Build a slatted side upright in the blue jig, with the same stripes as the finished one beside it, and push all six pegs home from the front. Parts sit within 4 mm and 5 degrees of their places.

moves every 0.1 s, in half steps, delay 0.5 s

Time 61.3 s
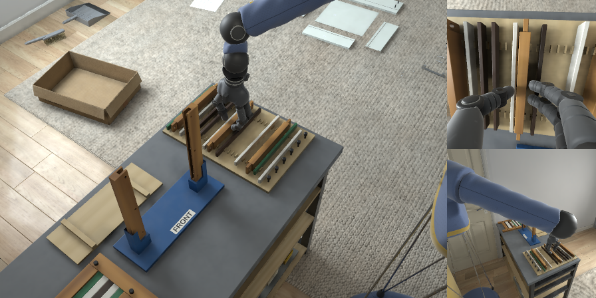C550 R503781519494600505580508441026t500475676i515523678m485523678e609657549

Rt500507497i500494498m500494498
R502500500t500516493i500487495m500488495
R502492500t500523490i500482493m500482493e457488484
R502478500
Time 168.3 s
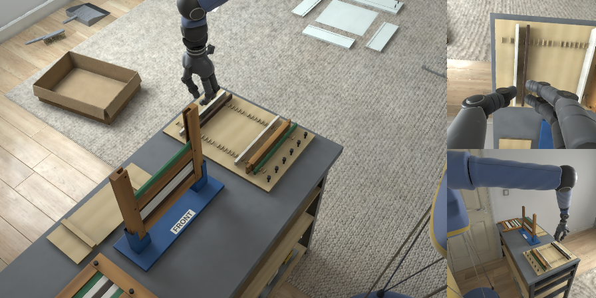C550 R478764531501600499580499440013t500481676i515517678m485517678e573618538

hold
hold
R500502500
hold
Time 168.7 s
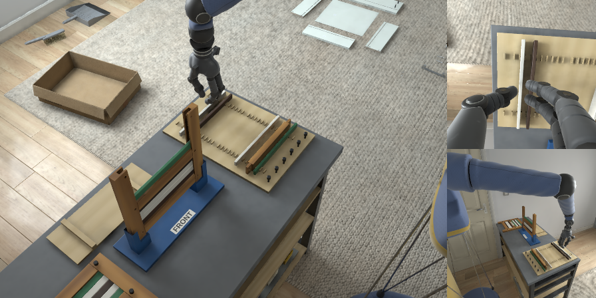C550 R481773542500600500580500440014t500481676i515517678m485517678e575625538

R502502500
hold
hold
hold
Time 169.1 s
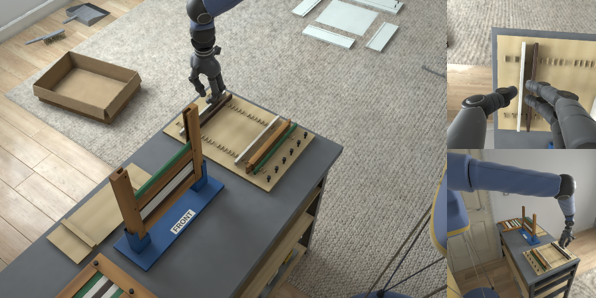C550 R482773543500600500580500440014t500481676i515517678m485517678e575625538

hold
hold
R502502498
hold
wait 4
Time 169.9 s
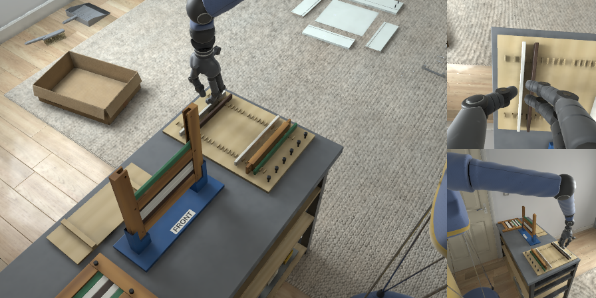C550 R481773543500600500580500440014t500481676i515517678m485517678e575625538

hold
R494510498496498494500
R488520494492500488500
R482528489489500486500
R482532489487500483500
R484532487489500484500e403574360
R490534488492500488500e413586351
R498532490496500494500e435574373
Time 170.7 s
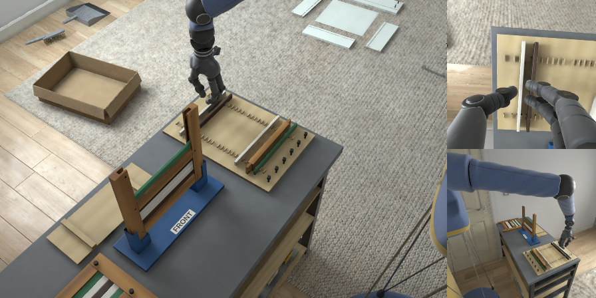C550 R481774542502600499581498441014t500481676i515517678m485517678e573626536

R504526494i500499500e457548410
R508522496t500504500i500495500m500496500e470526441
R508512500e474510457
R506506500t500504500i500495500m500496500e475502463
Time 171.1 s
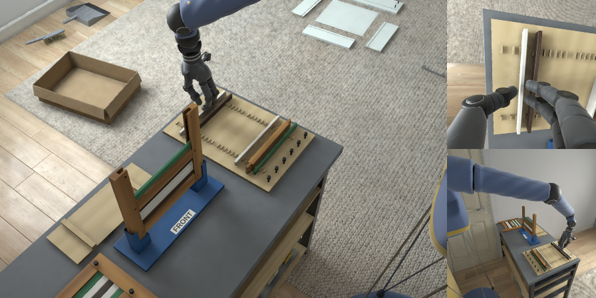C550 R477780540514598489579483442014t500481676i515517678m485517678e558639517

Rt500504500i500499499m500495500e475502463
Rt500500501i500498499m500499500e475500463
Rt500508496i500491496m500493497
Rt500516491i500484493m500486493
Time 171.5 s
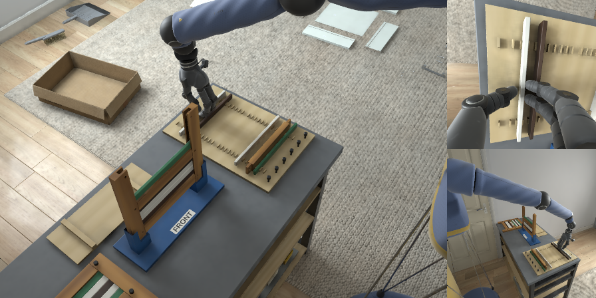C550 R477786538516598487579479442013t500482676i515516678m485517678e553651504

R506496500t500522488i500480491m500482491
R504484500500500500500t500520490i500481492
R504466500
R504450500
